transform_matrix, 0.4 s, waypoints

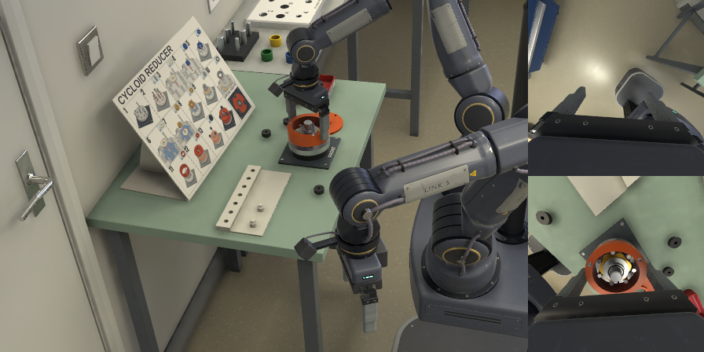R 471 -191 78, 0 0 -100, 86 -52 0, 103. L 202 461 200, 0 0 -100, 47 -88 0, 110. Base. Camera -10 1367 1186, 29 -74 -61, -95 -30 -9
right matrix: 0.517 0.856 -0.001 0.471 0.856 -0.517 0.001 -0.191 0.000 -0.001 -1.000 0.078; gripper: 0.103
left matrix: 0.881 0.473 0.002 0.202 0.473 -0.881 -0.003 0.461 0.000 0.004 -1.000 0.200; gripper: 0.110
base: 0.000 0.000 0.000

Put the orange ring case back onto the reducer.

right matrix: 0.510 0.860 -0.001 0.471 0.860 -0.510 0.001 -0.191 0.000 -0.001 -1.000 0.068; gripper: 0.085
left matrix: 0.881 0.473 0.002 0.202 0.473 -0.881 -0.004 0.461 0.000 0.004 -1.000 0.200
base: 0.000 0.000 -0.001
